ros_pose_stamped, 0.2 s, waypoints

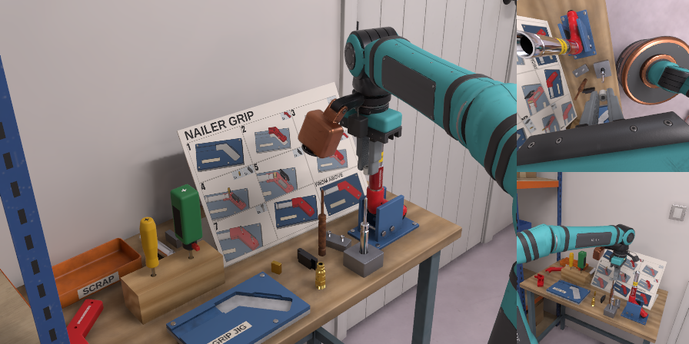R 375 301 998, 0 0 -100, -35 -94 0, 15. Base. Camera -683 -73 1615, 75 44 -49, 48 -87 -4
pose: {position: {x: 0.3748, y: 0.3007, z: 0.9980}, orientation: {x: 0.984, y: -0.180, z: -0.002, w: 0.001}}
gripper: {position: 0.0152}
base: {forward: 0.0000, left: 0.0000, turn_left: 0.000}

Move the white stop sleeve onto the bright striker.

pose: {position: {x: 0.3748, y: 0.3007, z: 0.9730}, orientation: {x: 0.984, y: -0.178, z: -0.001, w: 0.001}}
gripper: {position: 0.0120}
base: {forward: -0.0001, left: 0.0005, turn_left: -0.001}
